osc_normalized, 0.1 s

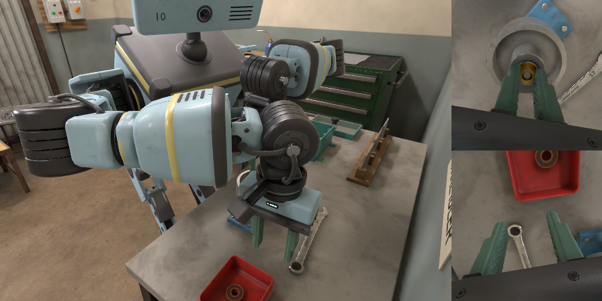R 591 -190 961, 0 0 -100, -96 -29 0, 45. L 445 -66 984, 0 0 -100, 75 66 0, 16. Base. Camera 769 -451 1323, -65 57 -50, 67 75 -1

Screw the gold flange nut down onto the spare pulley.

[0.000, 0.000, 0.000, 0.000, 0.000, 0.000, 0.18, 0.000, 0.000, 0.000, -0.001, 0.002, -0.335, 0.85, 0.000, 0.000, 0.000]
